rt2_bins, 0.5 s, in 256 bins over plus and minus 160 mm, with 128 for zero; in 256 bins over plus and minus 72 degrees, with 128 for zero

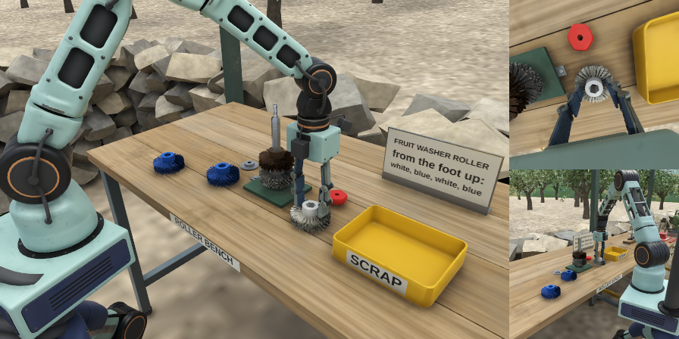R 413 -331 53, 0 0 -100, -22 -98 0, 55. Base. Camera -227 -634 523, 72 51 -48, 55 -83 -5

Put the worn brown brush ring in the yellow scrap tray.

0 128 128 151 128 128 128 155 128 128 128
